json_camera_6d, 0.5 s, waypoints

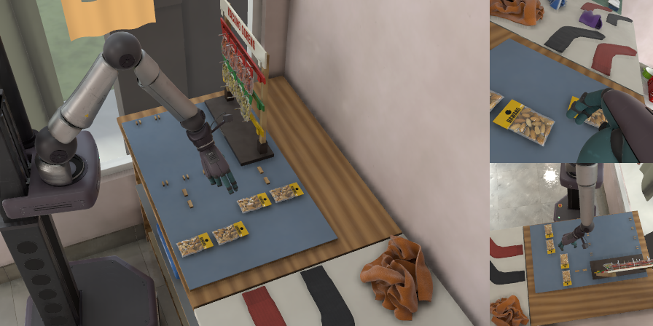R -54 57 1876, 24 61 75, 38 65 -65, 68, tips 15 5 124, 24 88 125, 6 88 125, -10 40 66, -21 39 59. Base. Camera 1501, 1 -70 -72
{"arm": {"position": [-0.054, 0.057, 1.876], "rotation": [0.891, -0.447, 0.074, 0.383, 0.655, -0.652], "gripper": 0.068, "thumb": [0.015, 0.005, 0.124], "index": [0.024, 0.088, 0.125], "middle": [0.006, 0.088, 0.125], "ring": [-0.010, 0.040, 0.066], "little": [-0.021, 0.039, 0.059]}, "base": [0.000, 0.000, 0.000]}

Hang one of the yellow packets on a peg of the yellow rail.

{"arm": {"position": [-0.064, 0.199, 1.807], "rotation": [0.880, -0.154, 0.449, 0.432, 0.650, -0.625], "gripper": 0.068, "thumb": [0.015, 0.005, 0.124], "index": [0.024, 0.088, 0.125], "middle": [0.006, 0.088, 0.126], "ring": [-0.010, 0.040, 0.066], "little": [-0.021, 0.039, 0.059]}, "base": [0.000, 0.000, 0.000]}
